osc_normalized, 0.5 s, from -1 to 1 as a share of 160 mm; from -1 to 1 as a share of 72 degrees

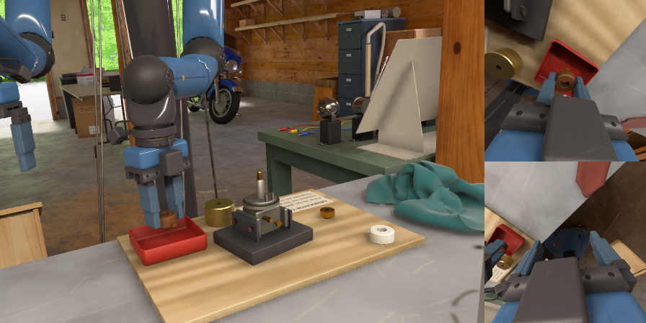R 545 -59 181, 0 0 -100, 0 -100 0, 94. L 498 187 70, 0 0 -100, 82 -58 0, 38. Base. Camera 1142 410 334, -96 -13 -26, -11 99 -6

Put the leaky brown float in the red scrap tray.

[0.000, 0.000, 0.000, 0.000, 0.000, 0.000, -1.00, -0.010, -0.006, -0.176, -0.007, 0.001, 0.000, 0.31, 0.000, 0.000, 0.000]
